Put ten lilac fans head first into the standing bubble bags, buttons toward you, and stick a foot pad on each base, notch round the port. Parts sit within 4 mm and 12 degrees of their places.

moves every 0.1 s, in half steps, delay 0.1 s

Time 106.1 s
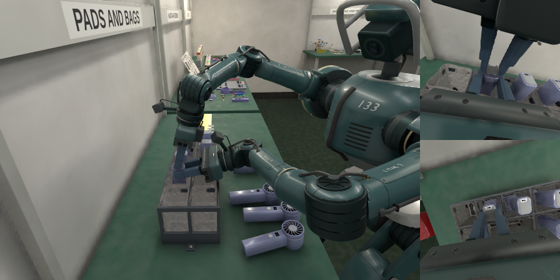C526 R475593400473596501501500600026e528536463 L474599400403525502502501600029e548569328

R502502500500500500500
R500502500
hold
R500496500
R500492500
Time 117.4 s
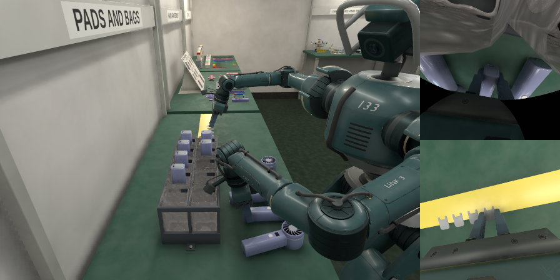C526 R498621533466594501501500600022e591569547 L526634391525597498504501600029e550577326

R492454446500492498500 L500424500501500531500
R487448427500490498500 L494414499500500535500e507444476
R486446419500490498500 L485414497500500535500e507442478
R485446415500488498500 L472420492502500534500
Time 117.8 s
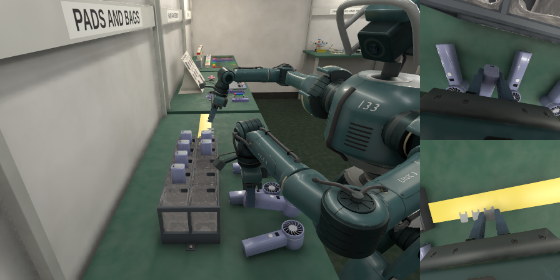C526 R497611523467594499497500600022e586565547 L526619391502600499504501600029e551568321

R484446413502488498500 L458420489500500537500
R484444413502488498500 L450420487500500537500
R484446413500488498500 L445422486500498535500
R484448413500488498500 L443422486500498535500
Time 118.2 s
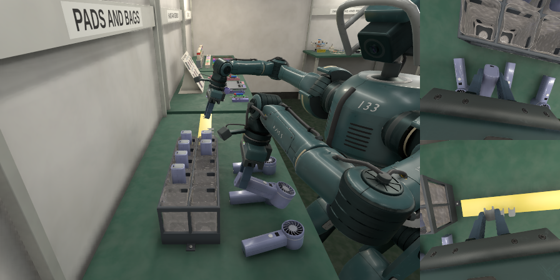C526 R493599505468595497488499599022e575557544 L518601389475597500503501600029e553558318

R485450415500488498500 L443422486500500537500
R484454411500488498500e445446459 L443420486500500537500
R483460407500490498500 L443420484502500536500
R482470404500490498500 L441420485502500536500
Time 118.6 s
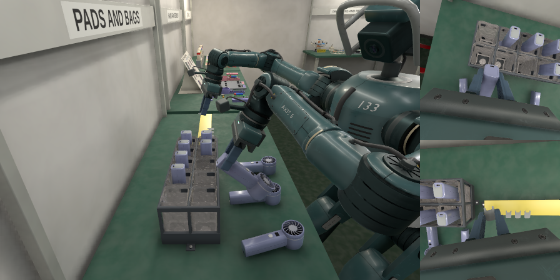C526 R490588486470595495480499598022e563547536 L505585387450587500503501600029e555552316

R483484401500490498500 L443426486500500537500e512474491
R483492399500490498500 L446434488500500537500e510482491
R483498399500492498500 L448446489500500537500e506496492
R483502399500492500500 L450462489500500537500e506504490
